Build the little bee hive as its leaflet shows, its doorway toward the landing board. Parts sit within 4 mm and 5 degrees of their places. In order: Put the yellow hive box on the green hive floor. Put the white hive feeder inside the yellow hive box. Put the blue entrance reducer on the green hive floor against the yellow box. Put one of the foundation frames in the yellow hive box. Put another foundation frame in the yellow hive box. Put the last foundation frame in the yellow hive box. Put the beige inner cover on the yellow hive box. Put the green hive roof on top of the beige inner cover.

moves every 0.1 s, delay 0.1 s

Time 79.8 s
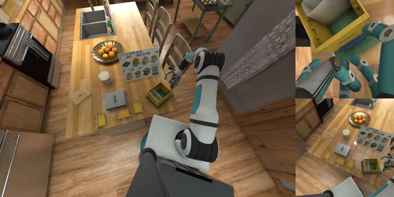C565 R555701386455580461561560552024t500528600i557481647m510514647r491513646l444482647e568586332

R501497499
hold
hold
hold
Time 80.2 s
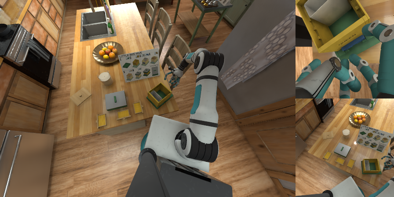C565 R555702386455580461561560552024t500528600i557481647m510514647r491513646l444482647e568587332

R498494498500499500500
R493490496501498500500
R481491493501494498500
R470494489500489496500
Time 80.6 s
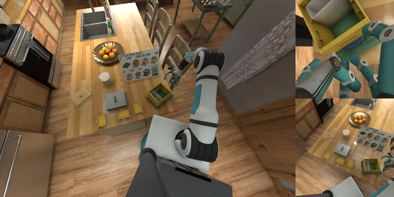C565 R553700386456581460560559553024t500528600i557481647m510514647r491513646l444482647e567585332

R462497487502485493500
R460498486505481491500
R462498485508479489500
R465498485510478488500
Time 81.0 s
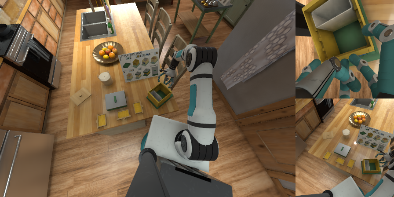C565 R538699380474586455552551568024t500528600i557481647m510514647r490513646l444482647e554579330

R468497485512477489500
R471497485515476490500
R473498484516475492500
R473498484515475494500
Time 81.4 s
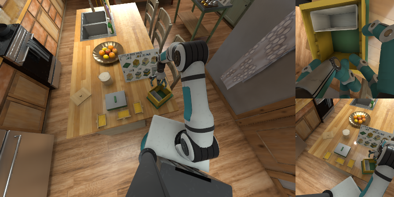C565 R524699375504595469530528591024t500528600i557481647m510514647r490513646l444482647e538568322

R473498483515474496500
R473499482514473498500
R472499481513473499500
R472499481512472501500
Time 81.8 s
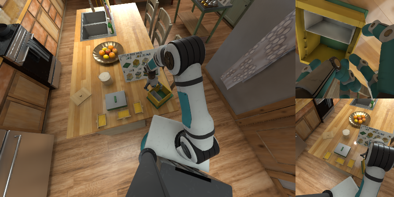C565 R512699369517598496492505600024t500528600i557481647m510514647r490513646l444482647e527558312

R471499479511471502500
R470499476509471502500
R465499471507471503500
R460499467505471503500
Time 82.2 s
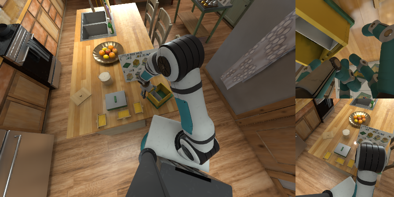C565 R499699361512597519450489586024t500528600i557481647m510514647r490513646l444482647e521552302

R457499463503472499500
R458499462503472494500
R463500465504473490500
R470500469505474487500
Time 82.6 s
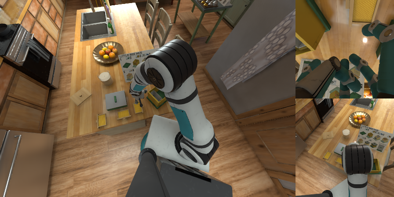C565 R480699345503596529417486555024t500528600i557481647m510514647r490513646l444482647e513549292

R476500473506475485500
R479501475508475485500
R481502476509475485500
R482503477510476485500
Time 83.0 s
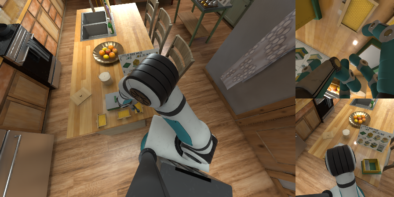C565 R468699333510591541402504517024t500528600i557481647m510514647r490513646l444482647e502552283

R482504477511476485500
R483506477512476485500
R484507477513477486500
R485508477513477487500
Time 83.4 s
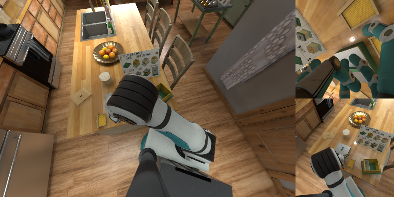C565 R459701324512579560405527483024t500528600i557481647m510514647r490513646l444482647e491557273

R486511476513476488500
R487514476513475488500
R486519475513474489500
R485526474511475490500
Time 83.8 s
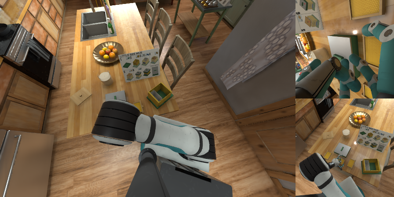C565 R452705314501564577425551458024t500528600i557481647m510514647r490513646l444482647e481567262

R487534476508478492500
R490538480505482493500
R494536488502489495500
R498530495500495498500
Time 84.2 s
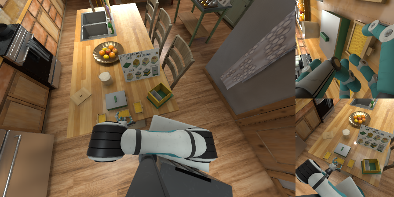C565 R445719304482554582450566445024t500528600i557481647m510514647r490513646l444482647e471584252

R500520498499497499500
R501511500
R502504501
hold
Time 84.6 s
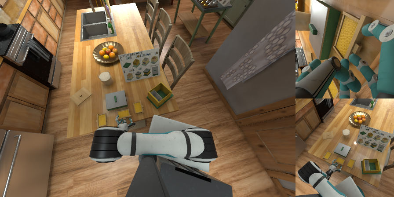C565 R444729302479555581454568442024t500528600i557481647m510514647r490513646l444482647e468594251

hold
R501500500
Rt500496512i490504500m504506500r496506500l488496500
Rt500484529i489504501
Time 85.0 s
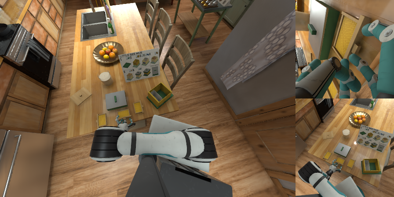C565 R444730302479555581454567442024t500528601i557481647m510514647r490513646l444482647e468594251

Rt500482529i489504501m505506500r496506500l484495498
Rt500486514i490503501m505506500r495507500l484495497
Rt500485510i489504500r495507500l487496497
Rt500476517i489504500l490497498
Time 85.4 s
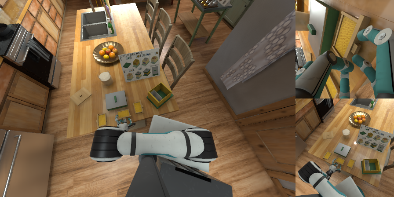C565 R444730302479555581454567442024t500512629i545485648m514520647r486519646l428477646e468594251

Rt500476517i489504499l493498499
Rt500469517i491503499l495498500
Rt500466513l495498500
Rt500465510l495498499
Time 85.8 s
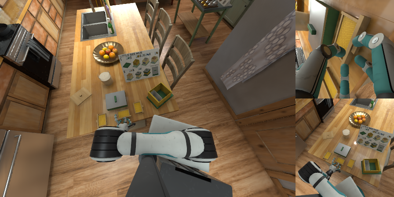C565 R444730302479555581454567442033t500485646i533490647m517523647r482524646l417473644e468594251

Rt500466504l494498499
Rt500470499l494498498
Rt500472496i499500500l494498498
Rt500472494l494498498
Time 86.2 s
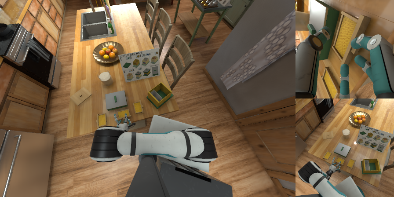C565 R444730302479555581454567442061t500443656i530491647m517523647r482525646l411471643e468594251

Rt500472492
R501499502t500473489l495499498
Rt500478489
Rt500485491
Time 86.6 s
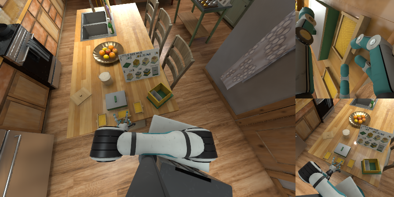C565 R444730302479555581454567442084t500408647i529491647m517523647r482525646l404469641e468594252

hold
hold
Rm496494500
Rm491488493
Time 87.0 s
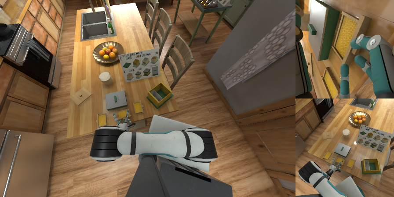C565 R444730302479555581454567442094t500394638i529491647m517523647r482525646l403469640e468594252

Rm491488493
Rm491488492
Rm492489491
Rm492489491
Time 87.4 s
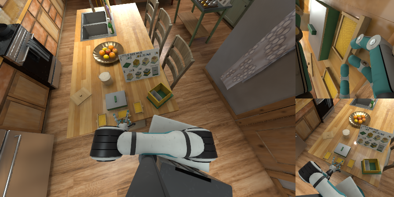C565 R444730302479555581454567442084t500393638i529491647m508511640r482525646l403469640e468594252

Rm492489490
Rm493490489
Rm493491489
Rm494491488
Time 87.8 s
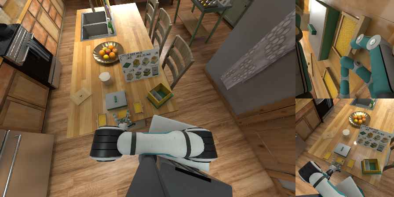C565 R444730302479555581454567442077t500393638i529491647m499498630r482525646l403469640e468594252

Rm494492488
Rm495493487
R502500501m495493487
R502503502m496494487
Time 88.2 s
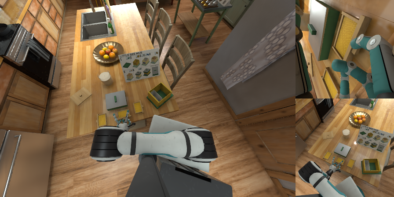C565 R444730302479555581454567442085t500393638i529491647m492489615r482525646l403469640e468594252

R501506504m497495488
R500510506m498498490
R500514507500501499500m499499492
R500514507m500500494
